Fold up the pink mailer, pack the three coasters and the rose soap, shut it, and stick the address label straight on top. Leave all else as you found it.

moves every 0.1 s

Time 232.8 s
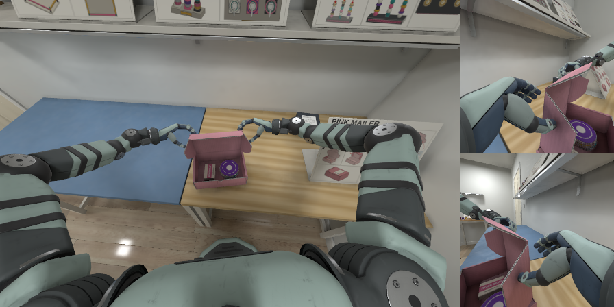C556 R513621357424554464442468575054t512506604i518572605m504572605r490573602e591568304 L458621352582554481459531414054t512494604i518428605m504428605r489427602e393569282 E494555

R487499488504500501500t501501500 L514500491504500500500
R488499491504500500500 L513500493504500500500t502499501
R491500492505500500500t502502500 L512500493505500501500
R495501490508500501500t502503500 L508501492508500501500e498503499
R498501488510500502500t502504501 L505501489510500501500t503498500
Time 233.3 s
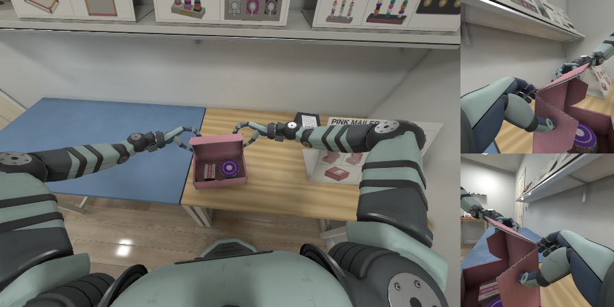C556 R508621353424556468442462572055t512504604i518572605m504572605r490573602e591566304 L464621348581556485459538417054t511494605i518428605m504428605r489427602e393567281 E494555

R500501488511500502500e506505497 L503502487511500501500
R500502487511500501500 L503502487511500501500
R501504484514501501500 L503504485514500501500
R501505482517501502500t502501500 L503505482517500501500
R501506483516500502500 L502505483516500501500t502499500
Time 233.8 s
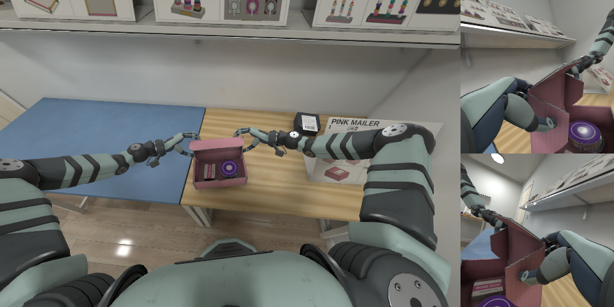C556 R508623347422560482443445561052t512507605i518573605m504572605r490573602e594567302 L465623342580560499458555428053t513493604i518428605m504428605r489427602e390568278 E494555

R501505486513500502500 L502505486513500501500
R501505489511500501500i500499500 L502505489511500501500
R501505489510500501500t502500500 L502506489510500501500
R501506489511500501500 L501506489511500501500
R501506489511500502500t501500500 L502506489511500501500t500499500
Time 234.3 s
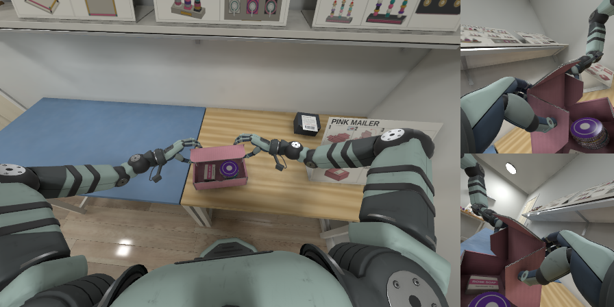C556 R509626341420561497445430546053t513507605i518573605m504572605r490573602e596570301 L466626336578560514456570443053t514493604i517427605m504428605r489427602e389571277 E494555

R501506490511500502500t501500500 L502506490511500501500
R501507490510500501500t501500500i500498500 L501506490511501501500
R501507490510500501500 L501507490511501501500
R501507490511500501500 L501507490511500501500
R501507490511500501500t501500500 L501508490511500501500t500500501
